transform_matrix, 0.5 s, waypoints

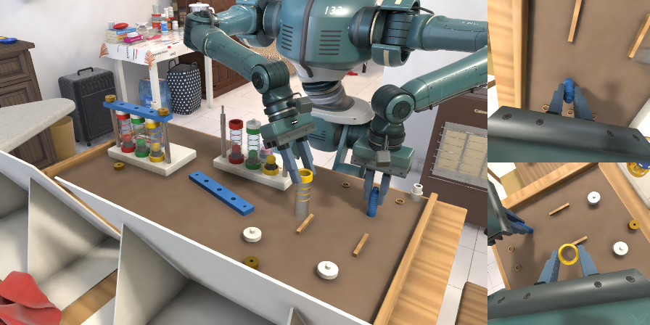R 505 183 119, 13 48 -87, 97 -26 1, 34. L 416 312 61, 0 0 -100, 0 -100 0, 18. Base. Camera 1152 466 526, -73 -49 -48, -55 83 0
right matrix: 0.222 0.966 0.135 0.505 0.837 -0.260 0.482 0.183 0.501 0.006 -0.866 0.119; gripper: 0.034
left matrix: 1.000 0.003 0.004 0.416 0.003 -1.000 -0.001 0.312 0.004 0.001 -1.000 0.061; gripper: 0.018
base: 0.000 0.000 0.000

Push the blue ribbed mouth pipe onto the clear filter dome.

right matrix: 0.215 0.968 0.131 0.522 0.839 -0.252 0.483 0.128 0.500 0.006 -0.866 0.165; gripper: 0.000
left matrix: 1.000 -0.006 0.006 0.416 -0.006 -1.000 -0.003 0.312 0.006 0.003 -1.000 0.061; gripper: 0.000
